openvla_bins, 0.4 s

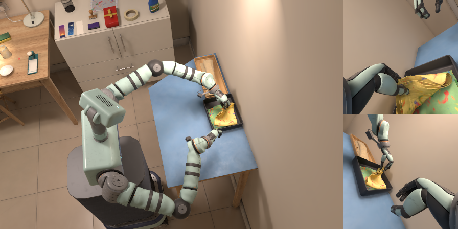R 228 120 1631, 33 28 90, 66 -75 -2, 21, tips 13 23 104, 18 57 105, 3 56 105. L 303 -42 1789, 31 63 71, -73 -32 60, 1, tips 13 -31 106, 17 -45 106, 4 -44 107. Base. Camera 1616, -9 -52 -85

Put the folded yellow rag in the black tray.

128 128 128 128 128 128 68 128 128 128 128 128 128 128 128 128 121 127 139 127 130 127 0 128 128 128 128 128 128 128 128 128 128 128 128
